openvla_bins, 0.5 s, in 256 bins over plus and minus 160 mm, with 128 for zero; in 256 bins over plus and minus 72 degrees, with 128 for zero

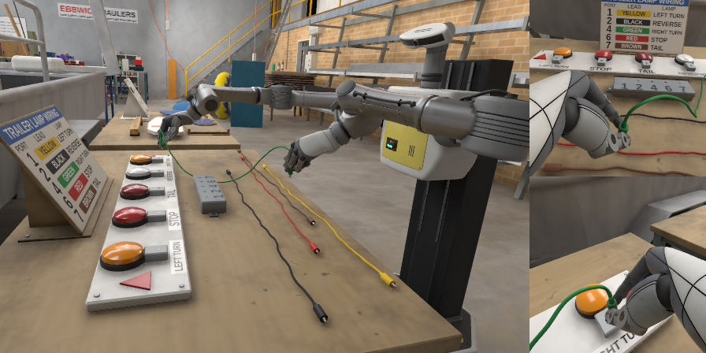R -385 -132 1330, -37 89 -26, -83 -19 52, 2, tips 16 38 134, 17 62 135, 7 49 68, -11 47 60. L 75 -25 980, -38 61 70, 83 -12 55, 2, tips 16 -37 135, 17 -62 135, 7 -49 67, -11 -47 60. Base. Camera 370, 5 -96 -29

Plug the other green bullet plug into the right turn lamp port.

123 150 127 128 128 128 0 128 127 128 128 128 128 128 128 128 128 128 128 128 128 128 128 128 128 0 128 128 128 128 128 128 128 128 128 128 128 128 128 128 128
